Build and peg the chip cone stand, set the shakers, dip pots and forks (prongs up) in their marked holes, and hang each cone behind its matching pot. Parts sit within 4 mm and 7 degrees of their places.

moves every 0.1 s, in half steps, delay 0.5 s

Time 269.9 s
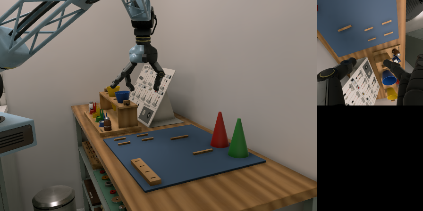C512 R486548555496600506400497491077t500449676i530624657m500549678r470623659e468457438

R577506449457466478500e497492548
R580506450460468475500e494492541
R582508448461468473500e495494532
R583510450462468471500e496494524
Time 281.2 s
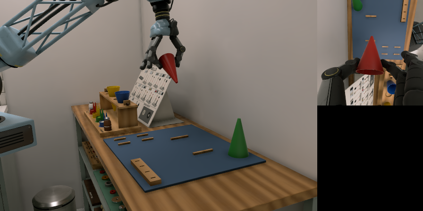C512 R506525562508599486407502464052t500462676i530594676m500537678r470603673e469456459

R417496601532508508500e505510522
R417500601530508509500e504512525
R415502603529508508500e502512529
R415504603531508506500e500510533
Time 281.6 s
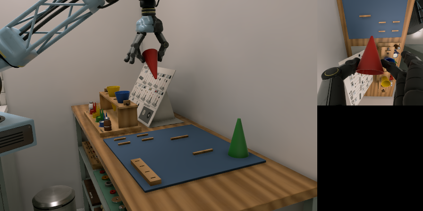C512 R488520584500600506405502470052t500462676i530594676m500537678r470603673e469456464

R415506603529506505500e499508537
R414510601529506505500e496508544
R414514604528508503500e491506550
R414520604527506505500e487506558
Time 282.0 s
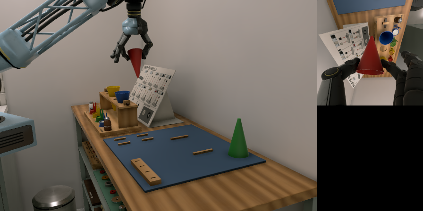C512 R468519608495595530403502477052t500462676i530594676m500537678r470603673e469458472

R415528603525506503500e482504565
R420546596522506503500e481506569
R429560584520504502500e482510565
R453570557517502502500e490514546
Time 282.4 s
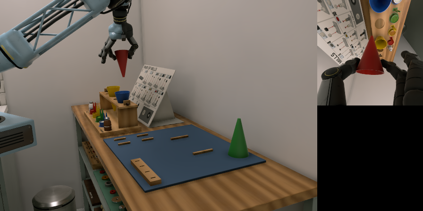C512 R449520631495587548401503483052t500462676i530594676m500537678r470603673e467459482

R478570527513502500500e497514522
R493560508510502500500e502510509
R497544502e504508505
R500524500
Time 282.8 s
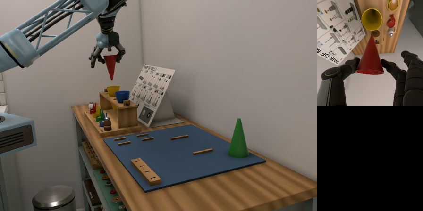C512 R432528651495579561401503488052t500462676i530594676m500537678r470603673e463460497

R502508499
hold
hold
R503508500497500500500
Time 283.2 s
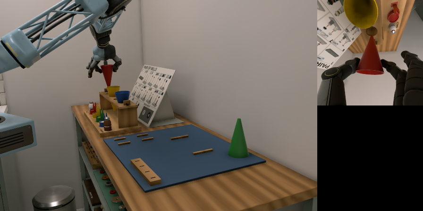C512 R429541655495575566401503489052t500462676i530594676m500537678r470603673e463462500

R506522501494500499500
R504550502
R501576502e508528519
R501588502e510532520
R501584502e506528521
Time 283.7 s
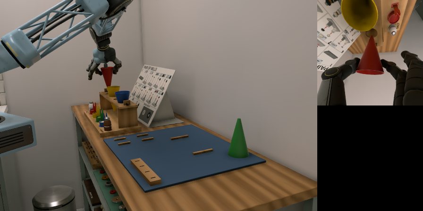C512 R429542655495575566401503489052t500462676i530594676m500537678r470603673e463463501

R499558498e504520515
R500530497e502510506
R500510497
hold
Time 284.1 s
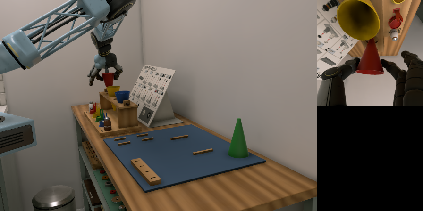C512 R430554655495576564401503489052t500462676i530594676m500537678r470603673e465468505

hold
hold
R500502500t500507499m500487497r500503498
Rt500502500m500497500r500501499
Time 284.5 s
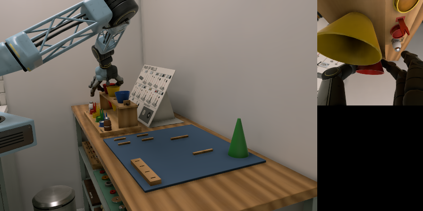C512 R430565655495576564401503489052t500462676i530594676m500537678r470603674e465471507

R500502500t500499500m500501500r500501500
hold
Rt500499500m500501500
R500500500t500499500
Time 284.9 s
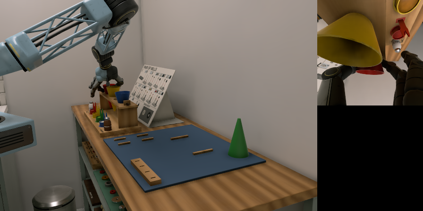C512 R430565655495576564401503489052t500462676i530594676m500537678r470603674e465471507

Rt500496500i500506498m500503500r500504497
Rt500492500i500516492m500507500r500511492
Rt500490500i500520489m500509500r500513491
Ri500519488r500515489
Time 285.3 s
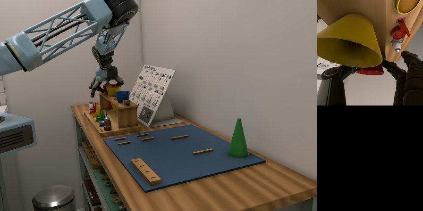C512 R430566655495576564401503489055t500460676i530594676m500539678r470602674e465471507

Ri500514489r500512491
R500496500t500499500i500510492m500501500r500508493
R499474498t500498500m500502500r500505496
R501448494i500504497
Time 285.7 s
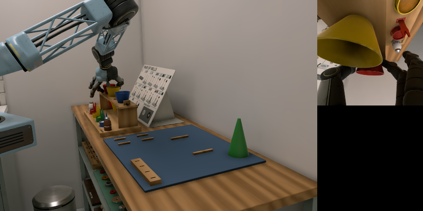C512 R430566655495576564401503489064t500456676i530604672m500543678r470609669e465471507

R503428472496498501500e501472463
R509426444490496500500e511472443
R527448412486494498500e522480421
R547472392483490498500e529492408
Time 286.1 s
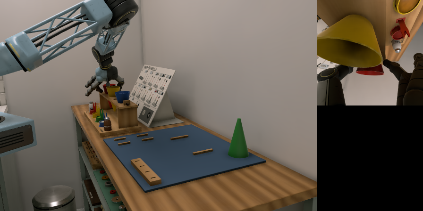C512 R430565655495576564401503489074t500450676i530622659m500548678r470622659e465470506

R561490383479488499500e534504407
R566494384475488497500e530508415
R569496387473488495500e523508423
R570496389471486495500e516506434
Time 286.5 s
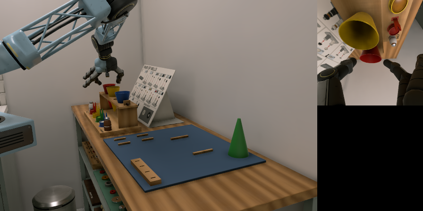C512 R431552649495578562401503488077t500449676i530624657m500549678r470625657e465465499

R573498392471486495500e509500444
R575498395469486494500e504496453
R576498396468486492500e499492460
R576498396467486490500e495488468
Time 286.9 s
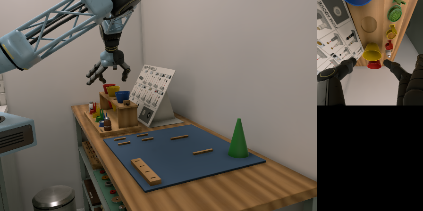C512 R444548622493587548402503479077t500449676i530624657m500549678r470625657e472464475

R576500399466484489500e491484476
R577500401467484488500e490480480
R578500402469486486500e488478481
R580500401468486485500e488478484
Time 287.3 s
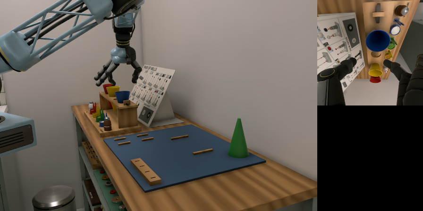C512 R460547599493596529405503468077t500449676i530624657m500549678r470624657e474464463

R580500404466484483500e486478488
R581502406468484482500e486478488
R581504406470486481500e486480486
R582504404470486481500e486480486
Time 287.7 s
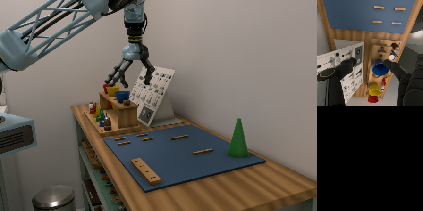C512 R477547577499600507410502456077t500449676i530624657m500549678r470624657e472460457

R584504406470486481500e486480483
R585502405471486480500e488482481
R586504406474486480500e487484477
R588504405475486479500e489486476
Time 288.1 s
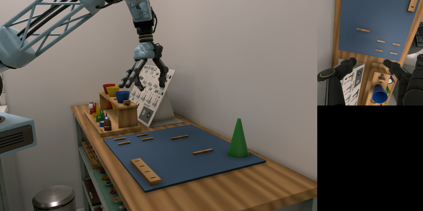C512 R494548556511598486416502446077t500449676i530624657m500549678r470624657e469456453

R591506408475486479500e490490475
R591506408478486479500e492492473
R595508410481488479500e493496472
R597510410481488479500e499502473
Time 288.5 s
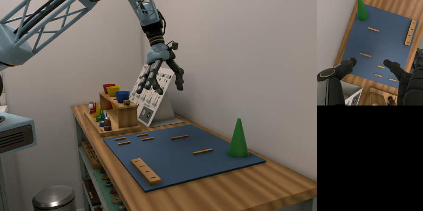C512 R510548538525592470422501437077t500449676i530624657m500549678r470624657e468454449

R601514412482488481500e503510475
R600518421485490481500e508518478
R590522439488492484500e516526485
R573528460491494489500e519528495
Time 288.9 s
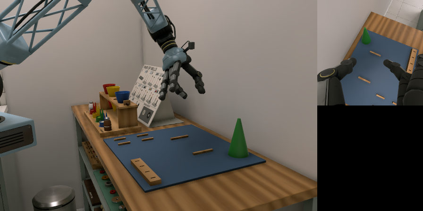C512 R532549516543580459430500428077t500449676i530624657m500549678r470624657e465451442

R548534480495496491500e520526502
R525536493497496492500e518524506
R510522500
hold
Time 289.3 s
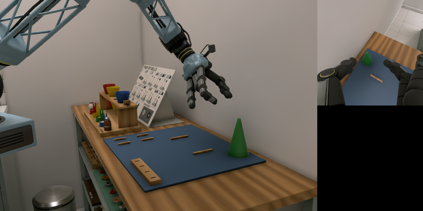C512 R554552498555569454436500423077t500449676i530624657m500549678r470624657e467455437

R500500500
hold
hold
hold
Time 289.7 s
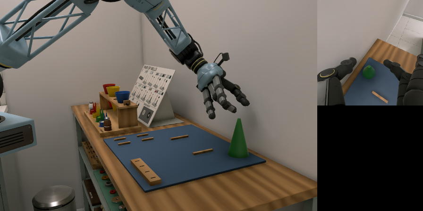C512 R563559495560565453438501421077t500449676i530624657m500549678r470624657e470460438

R494512502
R488528504498500501500
R491554505e519530508
R497578502e528546506
R502592499e530554509
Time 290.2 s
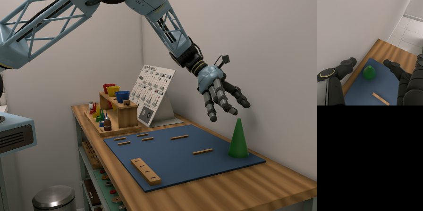C512 R563559495561564453438501421077t500449676i530624657m500549678r470624657e470460438

R501590502e529554510
R498588501e529556510
R500586500e526554510
R500564500e519540508
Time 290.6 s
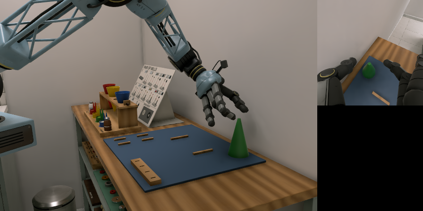C512 R561567495560564453438500421077t500449676i530624657m500549678r470624657e474466439

R498534501e510522503
R500510500
R500504500
R500500500
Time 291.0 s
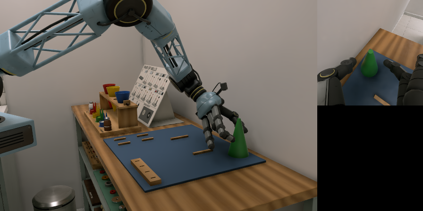C512 R561587495560564453438500421077t500449676i530624657m500549678r470624657e480478442

hold
hold
hold
Rt500504500m500497500
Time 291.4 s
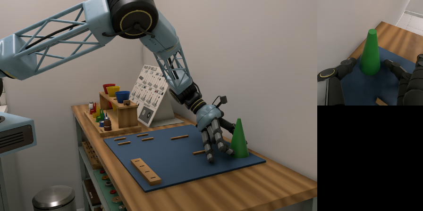C512 R562594495560564453438500421077t500449676i530624657m500549678r470624657e482481443

Rt500507500m500493500
Rt500510500m500490500
Rt500512500m500488500
Rt500512500m500488500
Rt500512500m500488500
Rt500502500m500495499
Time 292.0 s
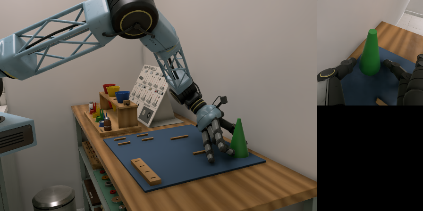C512 R561594495560564453438500421072t500451676i530624657m500547678r470624657e482481442

Rt500505498i500495504m500488496r500497503
Rt500509497i500493506m500480494r500493506
Rt500511497i500493506r500492506
R500490500t500513497i500492506m500481496r500492506
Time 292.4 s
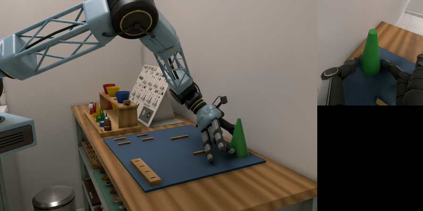C512 R561594495560564453438500421056t500460676i530624657m500539679r470624657e482481442

R500470500i500492506r500492506
R496464501500504500500i500492506r500492505
R491480505500510500500i500492505r500492505e499496508
R488496507509516508500i500492505r500492505e503510495
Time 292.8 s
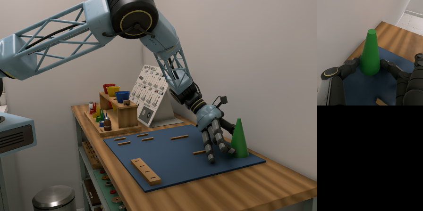C512 R561594495560564453438500421054t500460676i530619662m500537678r470619662e482481442

R488498507524522524500i500493504r500492505e501510469
R486492501538524539500i500493504r500492505e497512438
R486492501552524546500e496524417
R487492500558524548500e495542400
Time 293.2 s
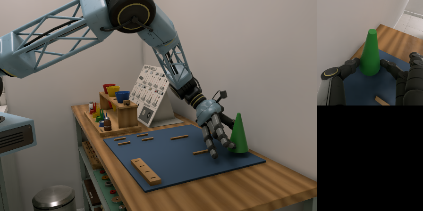C512 R561589496559564451436500423054t500460676i530609669m500537678r470608669e480477443

R488490497564524549500i500497501r500498501e494558393
R489492496569522545500e492576387
R492496493570518544500i500497501e489596389
R495502491568512541500i500496501r500499500e487598406
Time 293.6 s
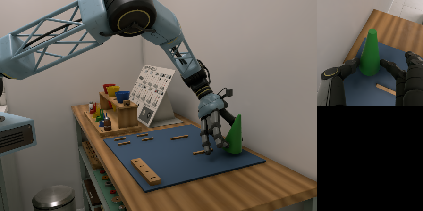C512 R557589497532587462423501436054t500460676i530601674m500537678r470600674e480481432

R503506490564504536500
R504508492558500528500
R502510493543500522500r500497501e492606461
R501510494531500516500e498610478
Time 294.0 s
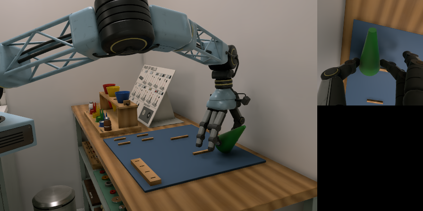C512 R554587498497600506414500450054t500460676i530598675m500537678r470598675e479496410

R500510497524500514500e497614490
R502510496523500513500e493618498
R500512497521500511500e495622509
R500512497521500511500e491618517
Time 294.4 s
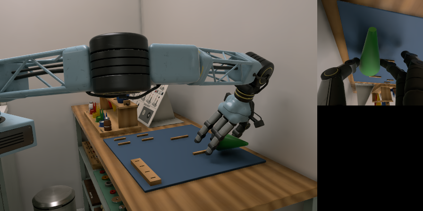C512 R554588497476587543412500452054t500460676i530594676m500537678r470597676e477517398

R500516497521500511500e491618530
R500518497519500511500e490604536
R499514498513500507500e492572529
R498508501505500503500
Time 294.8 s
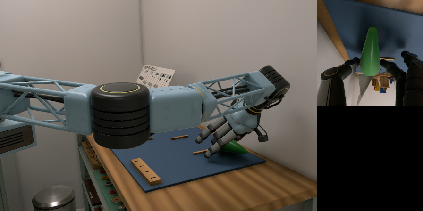C512 R554590497469576557412500452054t500460676i530594676m500537678r470595676e476542397

hold
hold
R498506504499500496500m500482496
R497506505486500488500t500506499m500491498
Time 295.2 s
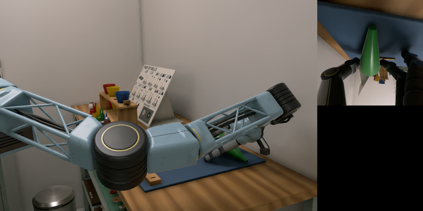C512 R554592496463565567412500452054t500460676i530594676m500537678r470595676e474563404

R498506507470500481500t500499500m500499500
R495502509449500471500m500501500e509440483
R494498512433500461500t500499500e517416489
R494492515425498457500t500499500m500501500e523398507
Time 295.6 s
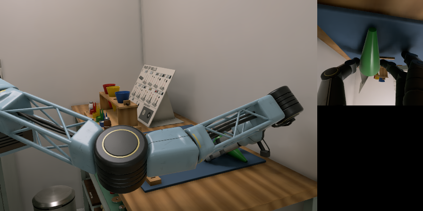C512 R554592496463564567412499452054t500460676i530595676m500537678r470595676e474563404

R493490513421500455500t500498500i500504498m500502500r500504498e532388531
R494494515418500455500t500494500i500507497m500507500r500507497e535388554
R492498516420500456500t500493500i500518491m500508500r500516491e537396576
R494500515426500461500i500519489r500517490e533414591
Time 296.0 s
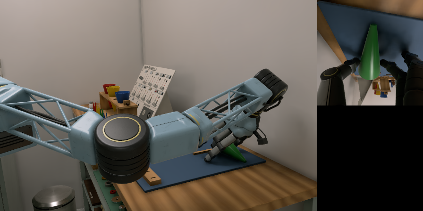C512 R554593497478589540412500452056t500459676i530595676m500538678r470595676e477551402

R494500512434502465500i500518488r500516489e530436599
R495500509448502472500i500513490r500514490e520436586
R496502508461500480500i500509493r500511492e513438574
R500498503479500489500i500505496e505460542
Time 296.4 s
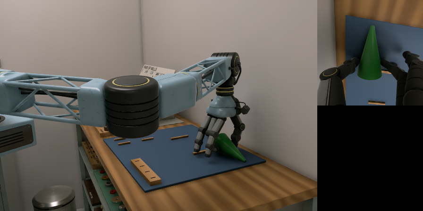C512 R553593499509598484413501451066t500455676i530603672m500543678r470602673e483529412

Ri500502498r500503497
hold
Rr500501499
R498500501t500502500i500501499m500498500
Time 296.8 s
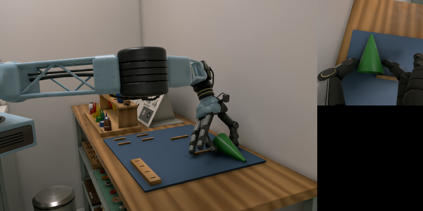C512 R552593499529581449413500452072t500452676i530622659m500546678r470621660e488515429

Rt500505500m500495500
Rt500509500m500491500
Rt500511500m500489500
Rt500512500m500488500
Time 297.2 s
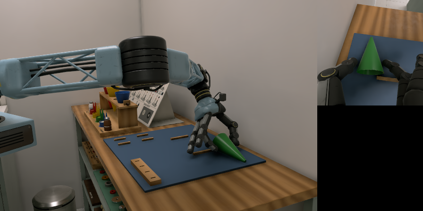C512 R552593499530579446412500452072t500452676i530624658m500546678r470624657e488514431

Rt500508500m500493500
Rt500503499i500499501m500493498r500498502
Rt500506498i500493506m500485496r500493506
R500496500t500510497m500480494
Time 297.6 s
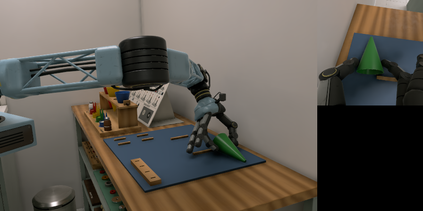C512 R552593499530579446412500452060t500457676i530624657m500540678r470625657e488514431

R498472501i500492506m500482495r500492506e496456508
R498446501t500513497i500492506m500481495r500492506e490412516
R498424504503500500500i500492506m500481496r500492506e484402512
R498416504507500502500i500492505r500492505e482426494
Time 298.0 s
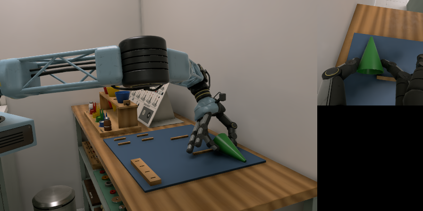C512 R552593499530579446412500452054t500460676i530623658m500537678r470623659e488514431

R498406501509502505500i500492505r500492505e483446485
R494388502512502509500i500492505r500492505e481448479
R490372510515502509500i500492505r500492505e478444479
R481368518517502509500i500492505r500492504e478444485
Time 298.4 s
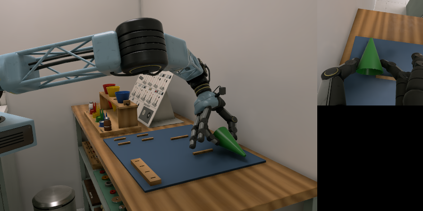C512 R552583500530579447412500452053t500461676i530613666m500537678r470613666e486499433

R472374529519502511500e479450493
R459384545521502511500e483458501
R443400560523502513500i500499500r500496501e489468509
R431420575523502513500e494478515
